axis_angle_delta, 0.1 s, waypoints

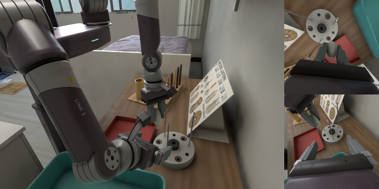R 508 -110 225, 5 82 -57, 100 -7 -1, 94. L 445 44 197, 10 -6 -99, -54 -84 -1, 34. Base. Camera 666 -402 598, -46 72 -52, 86 51 -4

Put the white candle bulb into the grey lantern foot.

right position: 0.0 0.1 0.0; rotation: -0.09 0.10 -0.99 0.8
left position: 1.7 0.2 -1.2; rotation: 0.06 0.85 0.52 0.2; gripper: 2.9
base: 0.0 0.0 0.0
